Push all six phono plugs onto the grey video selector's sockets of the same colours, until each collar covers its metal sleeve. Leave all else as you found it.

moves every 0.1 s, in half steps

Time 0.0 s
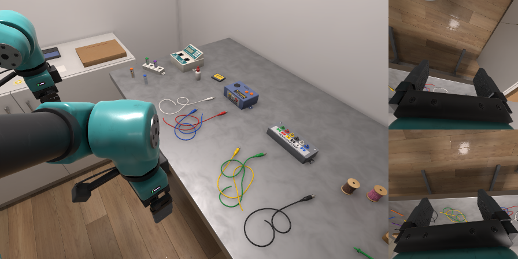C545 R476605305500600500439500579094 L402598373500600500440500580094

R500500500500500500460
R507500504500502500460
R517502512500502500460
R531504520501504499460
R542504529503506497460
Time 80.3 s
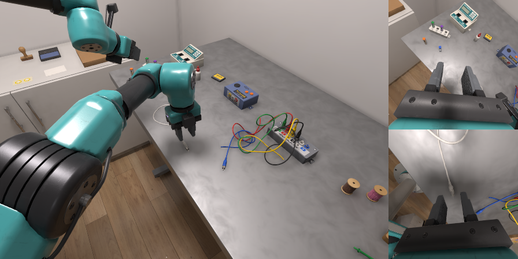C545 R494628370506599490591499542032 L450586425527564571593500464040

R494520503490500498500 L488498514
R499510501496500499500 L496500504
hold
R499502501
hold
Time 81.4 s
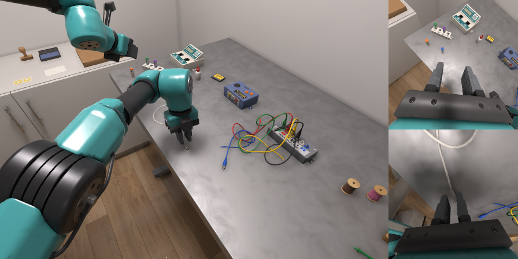C545 R493635371507599485591500542017 L448586427527565571594500465040

R499526499
R500522500
R499516501
R500508500
hold
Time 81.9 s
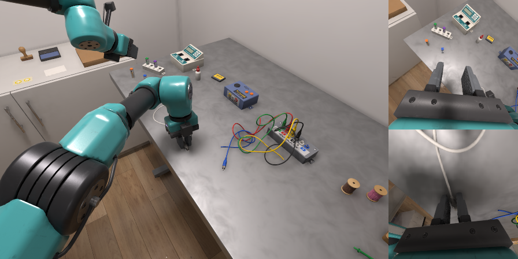C545 R493639370507599485591500542016 L448586427527565571594500465040

R500504500500500500483
hold
hold
hold
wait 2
R501490499501500501500
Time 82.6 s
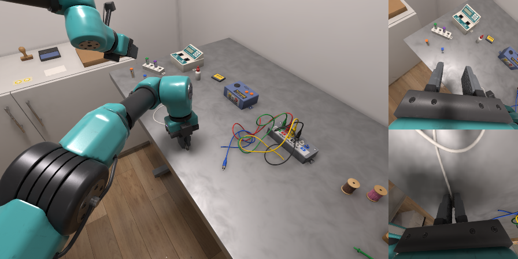C545 R493639370506599485591500542010 L448586427527565571594500465040

R503474497506500503500
R501452496511498506500
R503436494515498510500
R506422492521498513500
R511410489527498516500
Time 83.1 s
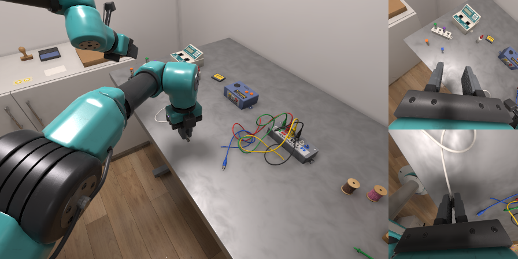C545 R494623369498600500590502543010 L448586427527565571594500465040

R520400483529498516500
R531402475531500515500
R550408465532506516500
R563422458532508516500
R576444452531512515500
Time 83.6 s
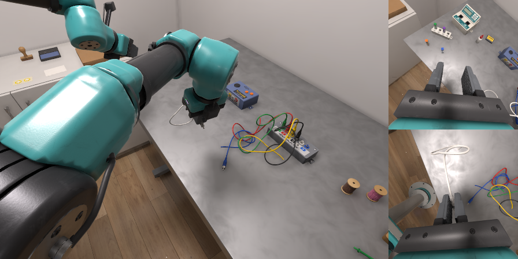C545 R506599360485594530592502540010 L448586427527565571594500465040

R584460446530514513500
R588478445528516512500
R590488443528518512500
R591496442527518510500
R594498442528520509500
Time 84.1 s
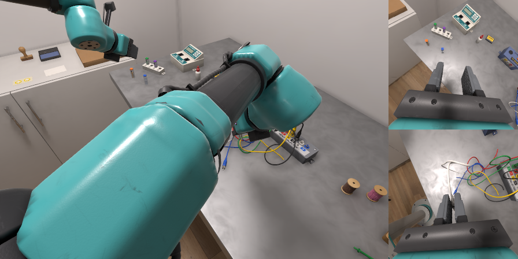C545 R531595344483581556597503525010 L448586427527565571594500465040

R594502448528522506500
R597506450527522505500
R597508459525524500500
R598512469525524498500
R596518484527524496500
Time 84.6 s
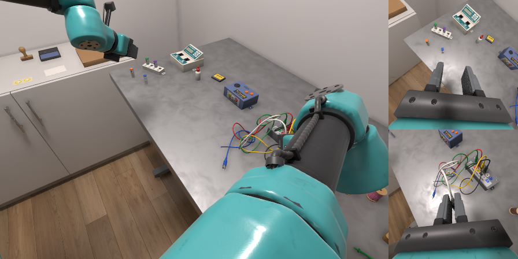C545 R557597334496564577600501504010 L448586427527565572594500465040

R599522496527524496500
R595528511527524493500
R590530524527524490500
R582534535526522489500
R576536544527522488500
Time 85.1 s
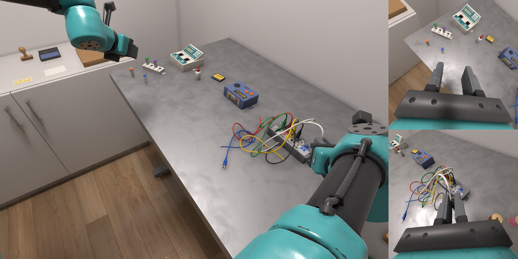C545 R582605339518543589598495482010 L448586427527565572594500465040

R563538556526522486500
R551542562526522486500
R527542565524520490500
R509538564521518493500
R492528558517518497500
